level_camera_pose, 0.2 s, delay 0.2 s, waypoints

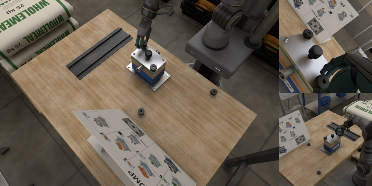R 5 615 550, 0 100 0, -56 0 -83, 31, tips 13 19 104, 20 62 106, 5 63 105. Base. Camera 1603, -2 90 44, 100 2 0
R501654387500600500444500417031t500500500i500500500m500500500 B500500500

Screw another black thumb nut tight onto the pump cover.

R506654388500600500444500417031t500498500i500498499m500498499
